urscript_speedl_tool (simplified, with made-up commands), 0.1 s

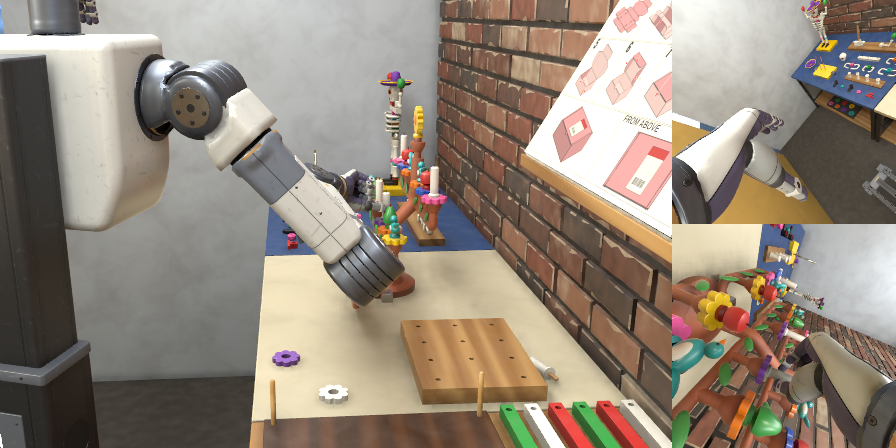R 98 400 1516, 91 34 22, -24 0 97, 4, tips 13 33 124, 16 59 126, 7 45 63, -10 43 56, -22 42 51. L -565 13 1682, 0 100 0, -27 0 -96, 96, tips 15 12 123, 21 -106 124, 4 -106 125, -13 -107 122, -28 -104 102. Base. Camera 601, 0 28 96, 100 1 0

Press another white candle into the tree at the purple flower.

right: speedl(in_tool([-0.035, -0.001, -0.046, 0.00, 0.00, 0.00]), a=5)
right: rq_move(232)
right: set_thumb([0.005, -0.022, 0.003])
right: set_index([-0.003, 0.025, 0.001])
right: set_middle([0.000, 0.000, 0.000])
right: set_ring([0.000, 0.000, 0.000])
right: set_little([0.000, 0.000, 0.000])
left: speedl(in_tool([0.000, 0.000, 0.000, 0.00, 0.00, 0.00]), a=5)
left: rq_move(0)
left: set_thumb([0.000, 0.000, 0.000])
left: set_index([0.000, 0.000, 0.000])
left: set_middle([0.000, 0.000, 0.000])
left: set_ring([0.000, 0.000, 0.000])
left: set_little([0.000, 0.000, 0.000])
set_base([0.000, 0.000, 0.00])
